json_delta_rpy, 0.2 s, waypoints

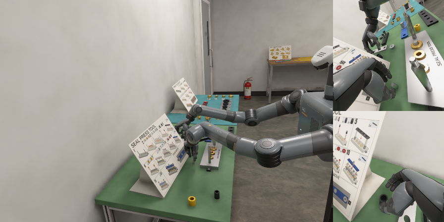R 775 -270 70, 3 47 -88, 100 -8 0, 43, tips 17 17 124, 26 77 124, 6 77 124, -13 40 66. L 685 -67 52, 0 0 -100, -37 93 0, 30, tips 17 -24 123, 26 -70 124, 6 -70 125, -13 -40 67. Base. Camera 604 1029 721, 18 -93 -33, -98 -15 -10

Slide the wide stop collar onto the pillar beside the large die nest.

{"right": {"position": {"x": 0.1, "y": -0.2, "z": 0.0}, "thumb": {"thumb_x": 0.1, "thumb_y": 0.5, "thumb_z": -0.3}, "index": {"index_x": 0.2, "index_y": -0.7, "index_z": 0.5}, "middle": {"middle_x": 0.0, "middle_y": -0.7, "middle_z": 0.4}, "ring": {"ring_x": -0.2, "ring_y": 0.1, "ring_z": -0.6}}, "left": {"position": {"x": -2.0, "y": -2.4, "z": -19.2}, "rotation": {"roll": 0.0, "pitch": 0.0, "yaw": -0.1}, "grip": 0.28, "thumb": {"thumb_x": 0.0, "thumb_y": -2.0, "thumb_z": 0.0}, "index": {"index_x": 0.0, "index_y": 1.0, "index_z": 0.0}, "middle": {"middle_x": 0.0, "middle_y": 3.0, "middle_z": 0.0}, "ring": {"ring_x": 0.0, "ring_y": 0.0, "ring_z": 0.1}}}
